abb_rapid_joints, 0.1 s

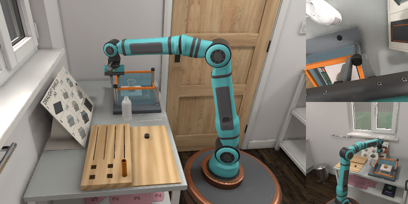R joints -4 9 89 0 82 69, 753 51 961, 0 0 -100, 90 43 0, 24. Base. Camera 154 1159 1572, 27 -82 -50, -95 -33 2
MoveAbsJ [-4.3,9.3,88.7,-0.2,81.7,69.0], vmax, fine, tool0;
g_MoveTo 24.3;
Set_base [0.0,0.0,0.0];

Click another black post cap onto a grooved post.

g_MoveTo 0.5;
Set_base [-0.2,0.1,0.0];
